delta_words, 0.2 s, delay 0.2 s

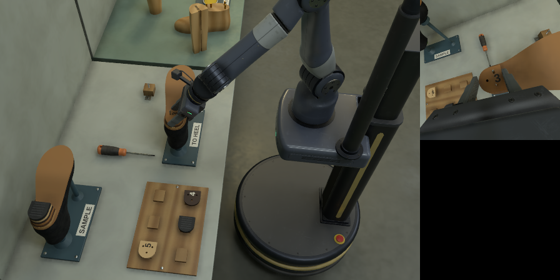R -111 1047 881, -58 81 7, 12 0 99, 54. Base. Camera 2067, 0 80 60, 100 0 0

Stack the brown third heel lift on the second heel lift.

R right 0 tipaway 0 open 13
